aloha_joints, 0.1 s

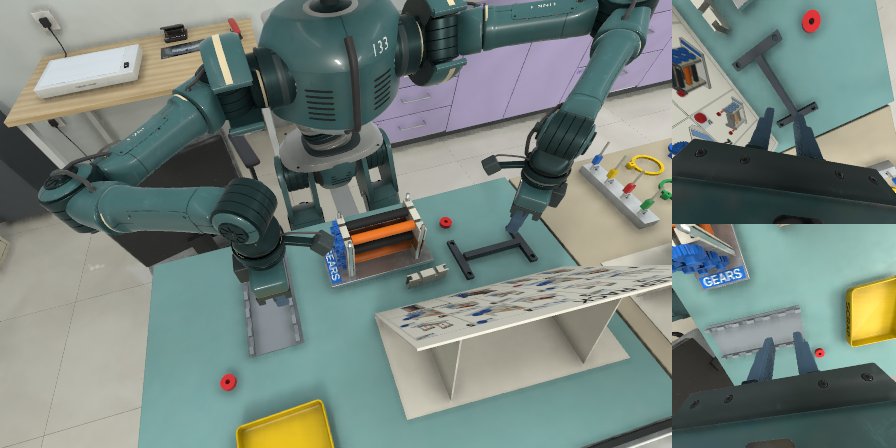R joints 85 55 -75 113 -88 102 -29, 417 -237 161, 0 -1 -100, 100 -7 0, 27. L joints 113 55 -119 116 -83 76 -82, 407 241 109, 1 0 -100, -66 75 -1, 28. Torso joints 385. Base. Camera 690 -193 661, -59 14 -80, 32 95 -7
[1.975, 0.967, -2.072, 2.029, -1.440, 1.322, -1.429, 0.26, 1.488, 0.963, -1.307, 1.971, -1.542, 1.778, -0.501, 0.24, 0.385, 0.000, 0.000, 0.000]

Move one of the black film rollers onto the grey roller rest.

[2.015, 1.031, -2.040, 2.017, -1.410, 1.401, -1.935, 0.26, 1.526, 0.835, -1.338, 2.056, -1.506, 1.771, -0.291, 0.24, 0.384, 0.000, 0.000, 0.000]
